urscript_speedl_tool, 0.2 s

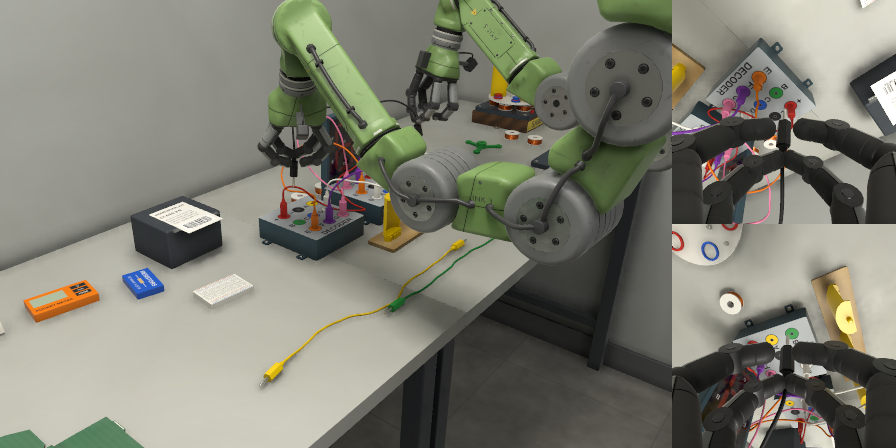R 183 378 1289, -22 97 -2, 47 9 -88, 12, tips 18 -14 131, 18 14 130, -18 7 144, -18 -6 144. L -71 375 1031, -8 93 36, -99 -4 -13, 12, tips 18 14 131, 18 -14 130, -18 -6 143, -18 5 144. Base. Camera 560, 0 43 90, 100 0 0

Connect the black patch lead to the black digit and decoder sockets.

speedl(in_tool([-0.025, -0.040, 0.038, -0.03, -0.61, 0.26]), a=5) # right
rq_move(232) # right
set_thumb([0.000, 0.000, 0.000]) # right
set_index([0.000, 0.000, 0.000]) # right
set_middle([0.000, 0.000, 0.000]) # right
set_ring([0.000, 0.000, 0.000]) # right
speedl(in_tool([-0.151, -0.033, 0.030, -0.10, -0.32, -0.48]), a=5) # left
rq_move(231) # left
set_thumb([0.000, 0.000, 0.000]) # left
set_index([0.000, 0.000, 0.000]) # left
set_middle([0.000, 0.000, 0.000]) # left
set_ring([0.000, 0.000, 0.000]) # left
set_base([0.000, 0.000, 0.00])
